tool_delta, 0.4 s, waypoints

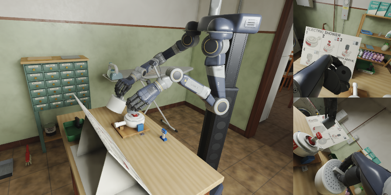R -147 403 1004, -47 82 -34, -28 -50 -82, 9, tips 15 33 124, 21 56 126, 4 57 125, -12 50 122, -27 53 109. L -53 332 747, -61 72 33, 47 0 88, 48, tips 15 -14 124, 21 -76 126, 4 -78 126, -13 -73 121, -27 -73 109. Base. Camera 536, 2 38 93, 100 -5 0

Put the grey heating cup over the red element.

R500500499500500500491t502517494i499488495m500495498l500501500 L528599538478500522485t500491499i499505499m500503499r500502500l500500500 B500500500
